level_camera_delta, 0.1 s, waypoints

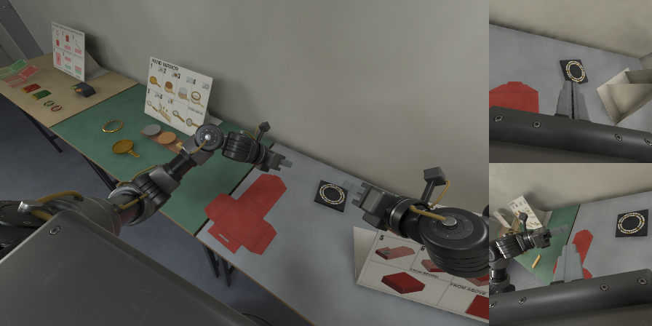R 243 406 291, -27 50 82, 88 48 -1, 0. L 144 536 477, 79 58 22, 49 -38 -78, 1. Base. Camera 727, 0 75 67, 100 0 0

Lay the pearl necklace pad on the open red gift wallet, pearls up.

R507535488495503497500 L534517492501500499499 B501500501
